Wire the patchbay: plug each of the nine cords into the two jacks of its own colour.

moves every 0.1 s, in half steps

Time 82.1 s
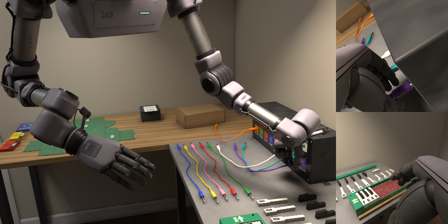C517 R473586418558575533568479429096t515488623i526605624m505606625r484606622l460602603e382540483 L605632501509600502518500402021t515471624i522435625m505435625r489460566l473463559e539553510

L484500499500490500500
L473502495500484502500
L479502496500488502500
Lt500498500i500502500m500502500
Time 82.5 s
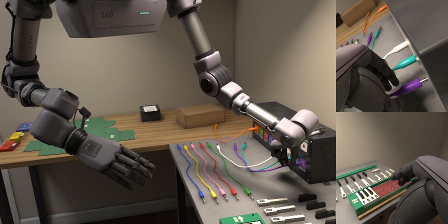C517 R473586418558575533568479429096t515488623i526605624m505606625r484606622l460602603e382540483 L601633500509600502526500403020t515470624i522435625m505436625r489460566l473463560e538554510

L498500500t500495500i500505500m500505500
Lt500495500i499505500
Lt500495500i499506500m500505500
Lt500496500i499506500m500505500
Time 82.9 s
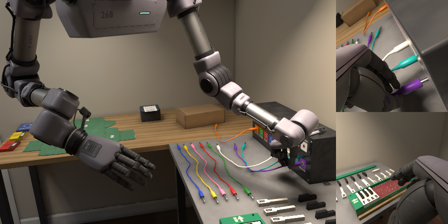C517 R473586418558575533568479429096t515488623i526605624m505606625r484606622l460602603e382540483 L601633500508600502526500403010t515465624i522441626m505441625r489460566l473463560e537554510

Lt500496500i499506500m500505500
Lt499500500i499506500m500505500
Lt500501500i500505500m500506500
Li500501499m500506499
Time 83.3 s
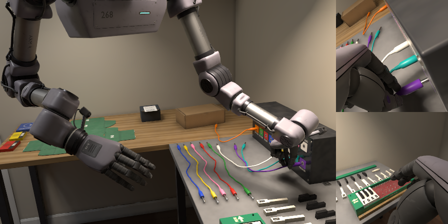C517 R473586418558575533568479429096t515488623i526605624m505606625r484606622l460602603e382540483 L601632500508600503526500403005t515466625i521447626m505446626r489460566l473463560e537554510

Li500500499m500507499
Lt500496499i500502499m500503499
Lt502480493i499512496m500509495r500500499l500500499
Lt504464484i498520492m500516490r500500497l500500497
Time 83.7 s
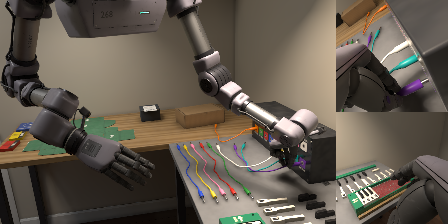C517 R473586418558575533568479429096t515488623i526605624m505606625r484606622l460602603e382540483 L601633500508600503526500403002t515466625i521450626m505449625r489460565l473463559e537554510

Lt506454474i498525487m500521486
L502500498r500500497l500500497
Li498525487r500500497l500500498
Ll500500498
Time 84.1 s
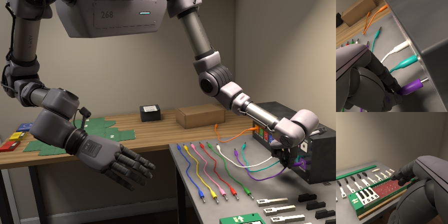C517 R473586418558575533568479429096t515488623i526605624m505606625r484606622l460602603e382540483 L601632500509600503526500403000t514463624i521448626m505451624r489460561l473463555e537554510

Li498527486m500519487r500500497l500500498
Lt507457475r500499497l500499498
L502500500
L511498502
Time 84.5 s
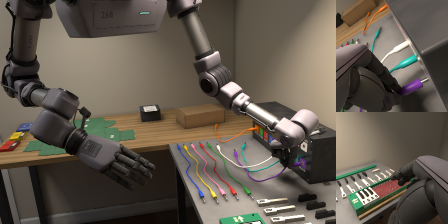C517 R473586418558575533568479429096t515488623i526605624m505606625r484606622l460602603e382540483 L601632500508600503526500403000t514463624i521448626m505452624r488459558l473462553e537554510

L519496502r500499498l500499498
L521494504
L521492504
L523490504r500499499l500499499
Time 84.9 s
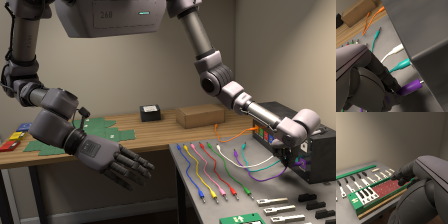C517 R473586418557575533568479429096t515488623i526605624m505606625r484606622l460602603e382540483 L602632500507600502526500403000t514463624i521448626m505452624r488458556l473461551e539553509

L523490502
L518494500
L518494498
L518494500
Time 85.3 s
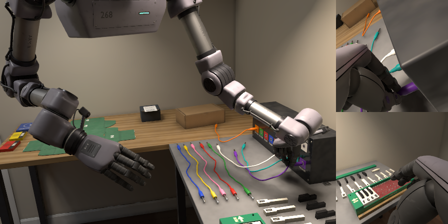C517 R473586418557575533568479429096t515488623i526605624m505606625r484606622l460602603e382540483 L603632500507600503526501403000t514463624i521448626m505452624r488457556l472460551e540552509

L521494502
hold
hold
hold
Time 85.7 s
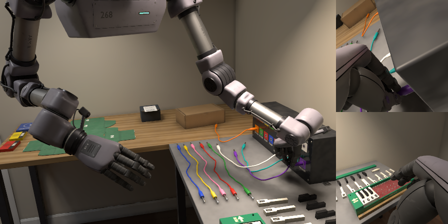C517 R473586418557575533568479429096t515488623i526605624m505606625r484606622l460602603e382540483 L604632501507600503526501403000t514463624i521448626m505452624r488457556l472460551e541552508

L516496501
L521498502
L525496503
L527494503
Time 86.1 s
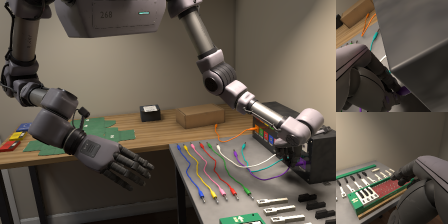C517 R472586418557575533568479429096t515488623i526605624m505606625r484606622l460602603e382540483 L604632501507600502526501404000t513463624i521448626m505452624r488457556l472460551e542552508

L527492503
hold
hold
L512496500i498526487
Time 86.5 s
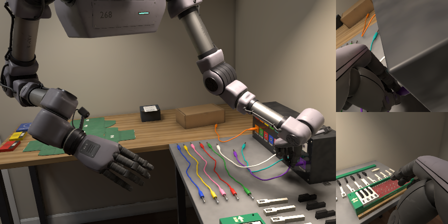C517 R472586418557575533568479429096t515488623i526605624m505606625r484606622l460602603e382540483 L604632501507600502526501404000t513462624i521448626m505452624r488457556l472460551e542552508

L500498500t506467483i498518492m500512492r500500502l500500501
L498500500t503488495i500503497m500497498r500502506l500501504
L500500500t502506500i501490499m500485500r500503507l501503506
Lt501510501i501487500m500484501r500501505l501502506
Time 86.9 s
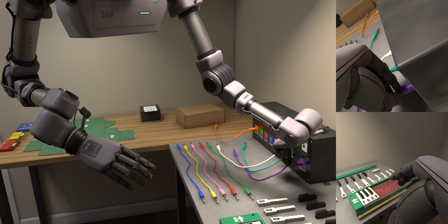C517 R473586418558575533568479429096t515488623i526605624m505606625r484606622l460602603e382540483 L604632500508600502526500403007t515464623i521442625m505442624r489460562l473462556e540553509

Lt500511501i501487499m500486501r500501505l500501505
Lt500507501i501494500m500495501r500500504
Lt500502500i500499500
L498496500t500499500m500502500
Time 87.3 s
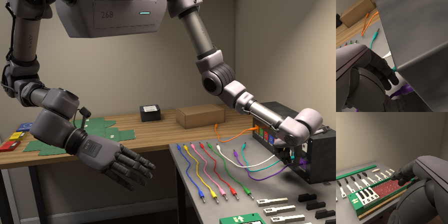C517 R473586418558575533568479429096t515488623i526605624m505606625r484606622l460602603e382540483 L604632501508600502526500403024t515473625i522434626m505434625r489460566l473463559e540553509

L496488499i500501500
L489480498500502500500
L477472498500506500500
L463470497500518500500
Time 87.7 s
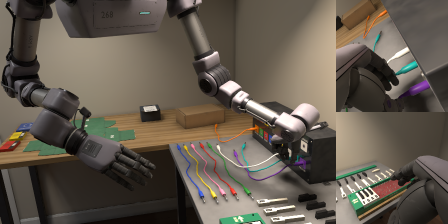C517 R473586418558575533568479429096t515488623i526605624m505606625r484606622l460602603e382540483 L601627500509600502523500403022t515472625i522434625m505435625r489460566l473463559e537554512

L452476495500538500500
L446482494500558500500
L442486497500574502500
L443488501502584500500
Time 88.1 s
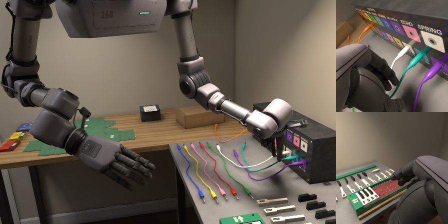C517 R473586418558575533568479429096t515488623i526605624m505606625r484606622l460602603e382540483 L590623499508600498479500402022t515472625i522434625m505435625r489460566l473463559e520558522

L445490503502588500500
L445492503502588500500
L448492504500586498500
L446494505500586498500
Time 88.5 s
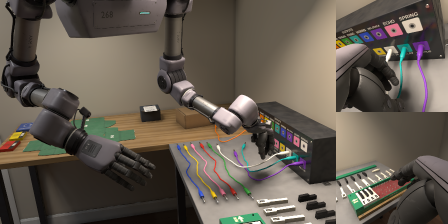C517 R473586418558575533568479429096t515488623i526605624m505606625r484606622l460602603e382540483 L579621500507600495426501433022t515472625i522434625m505435625r489460566l473463559e500556537

L444498507500586500500
L446506506500578500500
L454512507498564498500
L462518505498546498500
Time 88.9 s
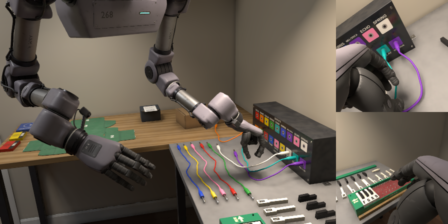C517 R473586418558575533568479429096t515488623i526605624m505606625r484606622l460602603e382540483 L568622501504600493402502478022t515472625i522434625m505435625r489460566l473463559e487548551

L476518505498526500500
L488514500
hold
hold
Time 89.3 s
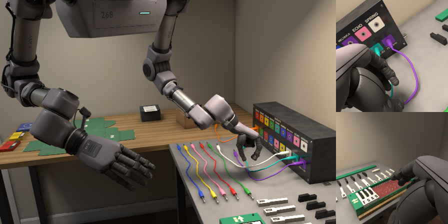C517 R473586418558575533568479429096t515488623i526605624m505606625r484606622l460602603e382540483 L566624501503600492401502485022t515472625i522434625m505435625r489460566l473463559e485546554

hold
hold
B499496500
B496484501
B492469502
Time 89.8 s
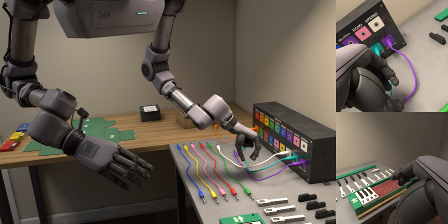C517 R472586417558575533568479429096t515488623i526605624m505606625r484606622l460602603e380540482 L565624501503600492401502485022t515471625i522434625m505435625r489460566l473463559e483546553

B488455502
B487448502
B487447502
B489455502
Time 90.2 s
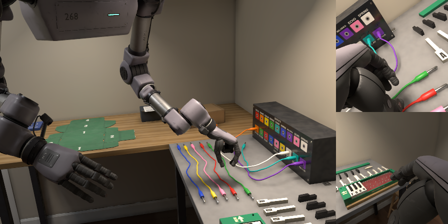C517 R450586407557575533568479430096t515488623i526605624m505606625r484606622l460602603e361540473 L542624491503600492401501484022t515471625i522434625m505435625r489460566l473463559e464546544

B492468502
B496485501
hold
hold
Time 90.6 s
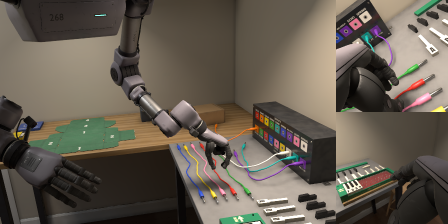C517 R445586405557575534568479430096t515488623i526605624m505606625r484606622l460602603e352540468 L537624489503600492401502484022t515471625i522434625m505435625r489460566l473463559e455546541

hold
hold
hold
hold
L500510500
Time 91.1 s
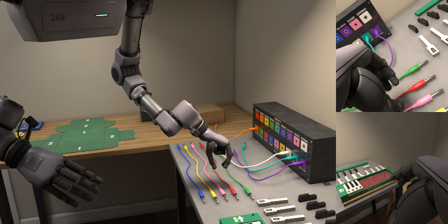C517 R445586405557575534568479430096t515488623i526605624m505606625r484606622l460602603e353540469 L537624489503600492401502484022t515471625i522434625m505435625r489460566l473463559e455546541

L500522500
L498536500
L498546500
L498540500
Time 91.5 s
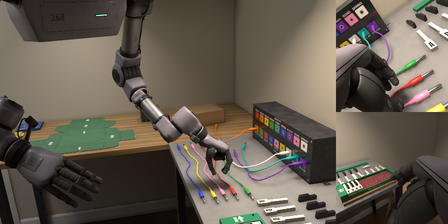C517 R445586405557575534568479430096t515488623i526605624m505606625r484606622l460602603e353540469 L537631489503600492401502484022t515471625i522434625m505435625r489460566l473463559e457548539

L500528500
L500516500
L500506500
hold
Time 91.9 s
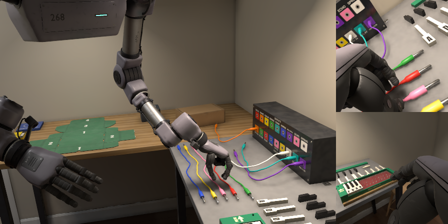C517 R445586405557575534568479430096t515488623i526605624m505606625r484606622l460602603e353540469 L537635489503600492401502484022t515471625i522434625m505435625r489460566l473463559e458549537

hold
hold
hold
L502500500
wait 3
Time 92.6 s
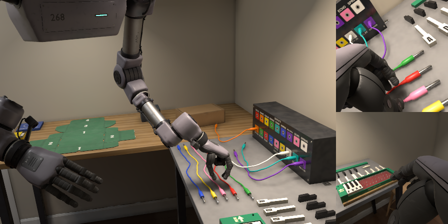C517 R445586405557575534568479430096t515488623i526605624m505606625r484606622l460602603e353540469 L537635489503600492401502484022t515471625i522434625m505435625r489460566l473463559e458549538

L503510495
L504520489
L505530483500498500500
L505536483
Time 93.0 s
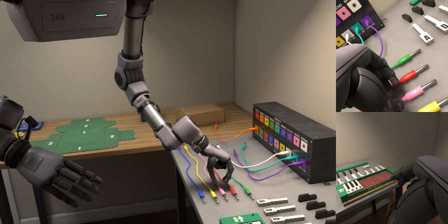C517 R445586405557575534568479430096t515488623i526605624m505606625r484606622l460602603e353540469 L537639487503600492401502483022t515471625i522434625m505435625r489460566l473463559e459550534

L506536487
L503530493
L500522498
L500516500
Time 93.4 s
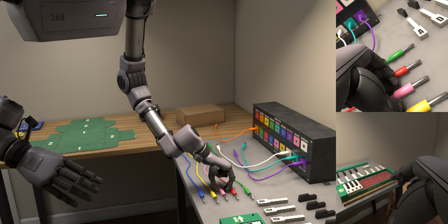C517 R445586405557575534568479430096t515488623i526605624m505606625r484606622l460602603e353540469 L538645485503600492402502483022t515471625i522434625m505435625r489460566l473463559e462553530

hold
hold
Lt500496500i500504500m500503500
Lt500495500i499505500m500504500
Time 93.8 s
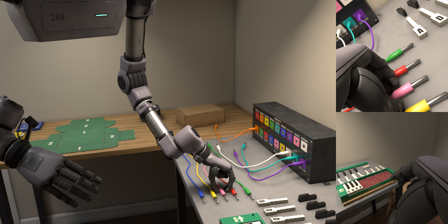C517 R445586405557575534568479430096t515488623i526605624m505606625r484606622l460602603e353540469 L538646485503600491401501483021t515472625i522436626m505437625r489460566l473463559e463553530

Lt500494500i499506500m500504500
L498506502t500493500i499506500m500504501
Lt500492499i499506500m500504500
Lt500491499i499506500m500505500
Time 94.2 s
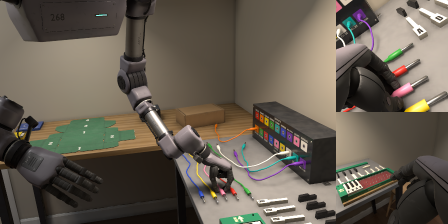C517 R445586405557575534568479430096t515488623i526605624m505606625r484606622l460602603e353540469 L538645485503600491401501483012t514469625i521443626m505442625r489460566l473463559e462553530

Lt500495499i500502500m500505500
Lt501496499i500501499m500505500
Lm500505500
Lt501487497i499507498m500502499r500500499
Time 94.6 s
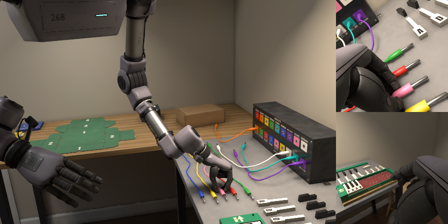C517 R445586405557575534568479430096t515488623i526605624m505606625r484606622l460602603e353540469 L538645485503600491401501483010t515470625i521443626m505447625r489460566l473463559e462553530

Lt503472490i499514495m500507495r500500497l500500498
Lt505461482i498519492m500512492
Lt505460480i498521491m500515491r500500497l500500497
Lt505461481r500500497
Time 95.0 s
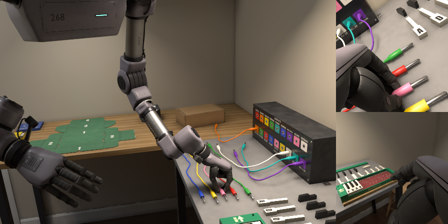C517 R445586405557575534568479430096t515488623i526605624m505606625r484606622l460602603e353540469 L538646485503600491401501483006t514466625i521444626m505446624r489460563l473463557e462553530

Li498522490r500500497l500500498
Lt506462482r500500497l500500498
Lr500499497l500500498
L498502502
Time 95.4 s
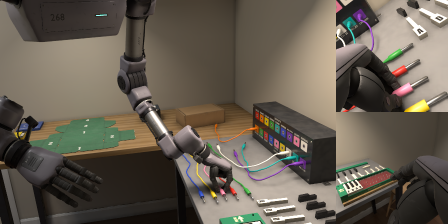C517 R445586405557575534568479430096t515488623i526605624m505606625r484606622l460602603e353540469 L538646485503600491402502483006t514466625i521444626m505447624r489460559l473463555e462553530

L500494502r500499497l500499498
L500480502
L502460500500498500500
L506442501500490500500r500499499l500499498
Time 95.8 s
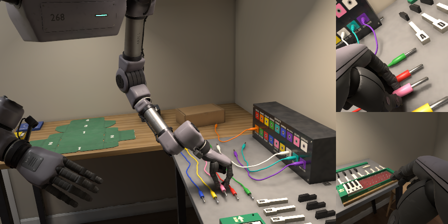C517 R445586405557575534568479430096t515488623i526605624m505606625r484606622l460602603e353540469 L538640485503600491402501481006t514466625i521444626m505446625r488459556l473462553e461552532

L511428502500480500500
L516420507500464500500
L525416514500448500500
L538420519500438500500
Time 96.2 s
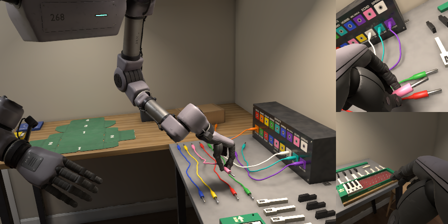C517 R445586405557575534568479430096t515488623i526605624m505606625r484606622l460602603e353540469 L543623488505600492411501454006t514466625i521444626m505446625r488458556l472461551e459551533

L549426525500432502500
L560436529502430502500
L569446534502428502500
L576458537500428500500
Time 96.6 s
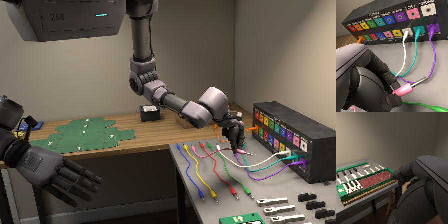C517 R445586405557575534568479430096t515488623i526605624m505606625r484606622l460602603e353540469 L555611494507600495445500417006t514466625i521444626m505446625r488458556l472461551e474554530

L581468542500428500500
L585480541502428500500
L589488542502428502500
L587500541500436502500
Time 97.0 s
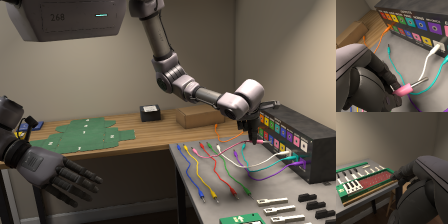C517 R445586405557575534568479430096t515488623i526605624m505606625r484606622l460602603e353540469 L573607503509600499492500400006t514466625i521444626m505446625r488458556l472461551e499553528

L585512543500446500500
L574524537500462500500
L558530526500480500500
L540528517500492500500
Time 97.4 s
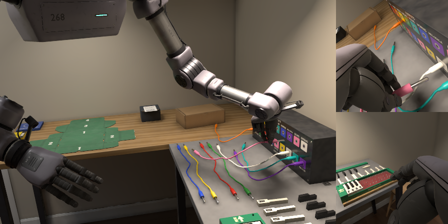C517 R445586405557575534568479430096t515488623i526605624m505606625r484606622l460602603e353540469 L587612510508600501516500401006t514466625i521444626m505446625r488458556l472461551e516548523

L524522510
L511512504
Lt508463482r500499500l500499500
hold
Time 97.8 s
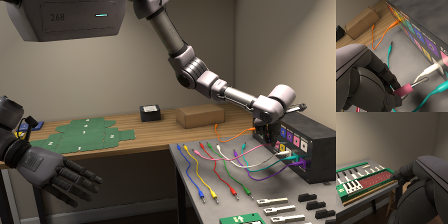C517 R445586405557575534568479430096t515488623i526605624m505606625r484606622l460602603e353540469 L589614510508600501516500401006t514466625i521444626m505446625r488457556l472460551e518548520

hold
hold
L513500502502498498500
L523500504
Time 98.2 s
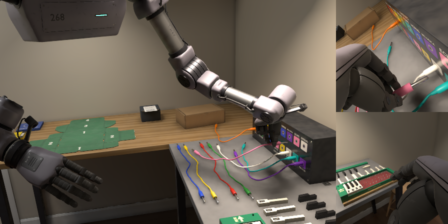C517 R445586405557575534568479430096t515488623i526605624m505606625r484606622l460602603e353540469 L590615511509600502517500401006t515466625i521444626m505446625r488457556l472460551e518548520

L533500504502498498500
L536500506500496498500
L533500504
L527500503
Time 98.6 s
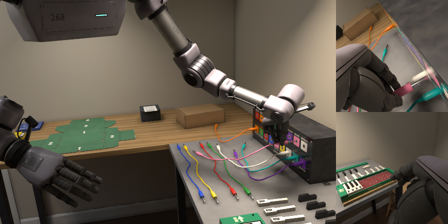C517 R445586405557575534568479430096t515488623i526605624m505606625r484606622l460602603e353540469 L597615512510599502519500402006t515466625i521444626m505446625r488457556l472460551e523546515

L519500503
L515500503
hold
hold
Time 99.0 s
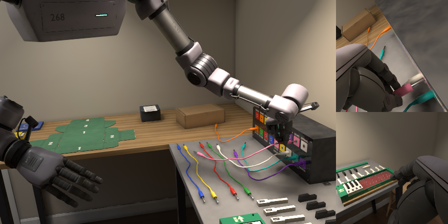C517 R445586405557575534568479430096t515488623i526605624m505606625r484606622l460602603e353540469 L600615512510599501519500402006t515466625i521444626m505446625r488457556l472460551e526545513

hold
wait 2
L502500500
L506500501
L510498500
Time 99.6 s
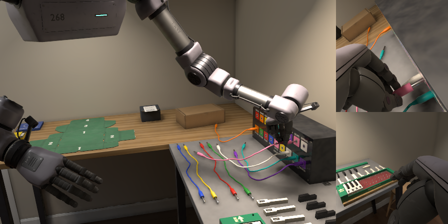C517 R445586405557575534568479430096t515488623i526605624m505606625r484606622l460602603e353540469 L600615512510599502519500402006t515466625i521444626m505446625r488457556l472460551e526544512

L511498502
L510498500
L510498500
hold
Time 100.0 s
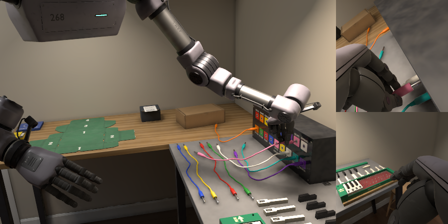C517 R445586405557575534568479430096t515488623i526605624m505606625r484606622l460602603e353540469 L602615512510600502519500402006t514466625i521444626m505446625r488457556l472460551e527544511

hold
hold
L509500502
L513500504t507458477i498526487m500517489
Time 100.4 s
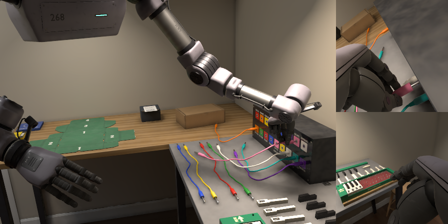C517 R445586405557575534568479430096t515488623i526605624m505606625r484606622l460602603e353540469 L602615512510600502519500402006t514466625i521444626m505446625r488457556l472460551e528543510

L515496503t507457476m500518489
L513492502i498527486
L514492499
L516492499t509457476
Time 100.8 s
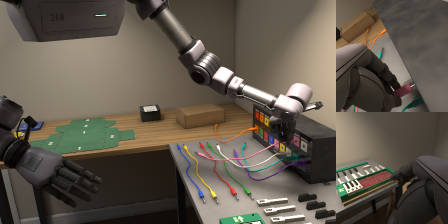C517 R444586405557575534568479430096t515488623i526605624m505606625r484606622l460602603e353540469 L604615513509600502519500402005t513465624i521444626m505446625r488457556l472460551e529543509

L516494497
hold
L514494497
L512494500
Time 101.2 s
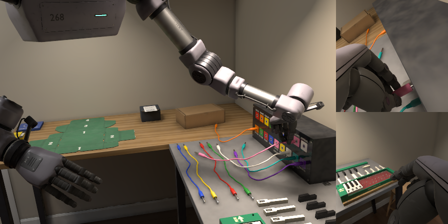C517 R444586405557575534568479430096t515488623i526605624m505606625r484606622l460602603e353540469 L604614513509600502519500402005t513465625i521444626m505446625r488457556l472460551e530542508

hold
L512494500
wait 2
L518494501
L523494502
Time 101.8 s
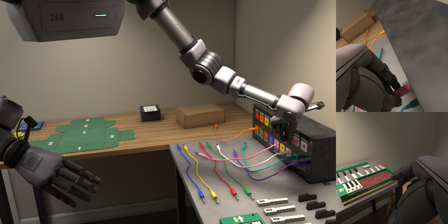C517 R444586405557575534568479430096t515488623i526605624m505606625r484606622l460602603e353540469 L605615513509600502519500402005t513465625i521444626m505446625r488457556l472460551e530542508

L524494500
L522492500
L520492498
hold
